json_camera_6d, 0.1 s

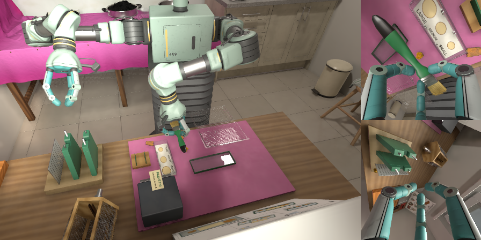R -343 -55 649, 1 100 0, 8 0 -100, 20, tips 0 -18 146, 15 9 147, -15 9 147. L -3 50 832, 23 79 57, -97 25 3, 30, tips 0 24 132, 17 -11 131, -21 -12 132. Base. Camera 688, 1 -74 -67
{"right": {"position": [-0.343, -0.055, 0.649], "rotation": [0.996, -0.006, 0.084, 0.084, 0.003, -0.996], "gripper": 0.020, "thumb": [0.000, -0.018, 0.146], "index": [0.015, 0.009, 0.147], "middle": [-0.015, 0.009, 0.147]}, "left": {"position": [-0.003, 0.050, 0.832], "rotation": [0.119, 0.560, -0.820, -0.966, 0.255, 0.033], "gripper": 0.030, "thumb": [0.000, 0.024, 0.132], "index": [0.017, -0.011, 0.131], "middle": [-0.021, -0.012, 0.132]}, "base": [0.000, 0.000, 0.000]}

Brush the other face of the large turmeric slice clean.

{"right": {"position": [-0.343, -0.055, 0.649], "rotation": [0.996, -0.006, 0.084, 0.084, 0.002, -0.996], "gripper": 0.020, "thumb": [0.000, -0.018, 0.147], "index": [0.015, 0.009, 0.147], "middle": [-0.016, 0.009, 0.147]}, "left": {"position": [-0.024, 0.044, 0.838], "rotation": [-0.067, 0.618, -0.783, -0.985, 0.084, 0.151], "gripper": 0.015, "thumb": [0.000, 0.019, 0.129], "index": [0.017, -0.009, 0.130], "middle": [-0.019, -0.008, 0.130]}, "base": [0.000, 0.000, 0.000]}
